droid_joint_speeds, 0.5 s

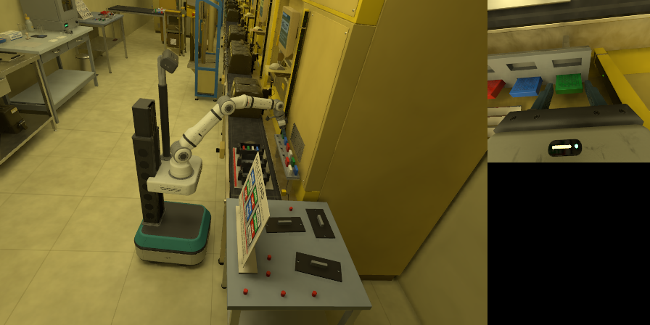R joints -27 39 61 -9 60 24, 724 302 124, 36 3 -93, -10 99 -1, 62. Torso joints 304. Base. Camera 417 -1481 1048, 2 83 -56, 99 4 10

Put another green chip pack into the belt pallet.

[0.00, -0.01, 0.02, 0.01, -0.02, 0.00, 0.62, 0.000, 0.000, 0.000, 0.000]
